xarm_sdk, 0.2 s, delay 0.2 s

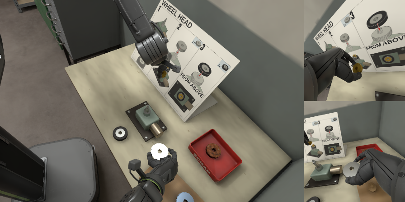R 495 -206 899, 2 76 -65, 100 -4 -1, 31, tips 12 10 105, 13 70 105, 5 37 55, -8 34 49, -18 34 44. L 574 63 954, 0 0 -100, -64 -77 0, 15, tips 13 -20 104, 13 -57 105, 6 -37 53, -8 -36 47, -18 -35 43. Base. Camera 374 -377 1458, 21 53 -82, 96 -25 9
right.set_servo_cartesian([495.1, -205.7, 899.4, -179.4, -49.6, 87.3])
right.set_gripper_position(326)
right.move_thumb(11.5, 9.8, 104.5)
right.move_index(13.3, 69.7, 105.4)
right.move_middle(5.3, 36.9, 54.6)
right.move_ring(-8.2, 33.7, 49.0)
right.move_little(-18.0, 33.6, 43.9)
left.set_servo_cartesian([574.1, 62.5, 953.6, -180.0, -0.2, -39.7])
left.set_gripper_position(154)
left.move_thumb(12.6, -20.0, 104.0)
left.move_index(13.2, -57.0, 104.8)
left.move_middle(5.8, -37.5, 52.8)
left.move_ring(-8.2, -35.5, 47.1)
left.move_little(-18.1, -34.9, 43.1)
base.move(0.0, 0.0, 0.0)

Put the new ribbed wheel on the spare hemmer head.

right.set_servo_cartesian([497.3, -100.9, 935.7, -180.2, -50.1, 83.2])
right.set_gripper_position(167)
right.move_thumb(16.5, 40.8, 96.5)
right.move_index(16.4, 38.9, 97.3)
right.move_middle(5.3, 37.3, 53.8)
right.move_ring(-8.2, 34.2, 48.1)
right.move_little(-18.0, 34.6, 43.2)
left.set_servo_cartesian([573.9, 62.4, 954.0, -180.0, -0.3, -39.7])
left.set_gripper_position(4)
left.move_thumb(14.6, -36.0, 99.2)
left.move_index(15.3, -41.1, 99.8)
left.move_ring(-8.3, -34.9, 47.4)
left.move_little(-17.9, -34.9, 43.1)
base.move(0.0, -0.1, 0.0)
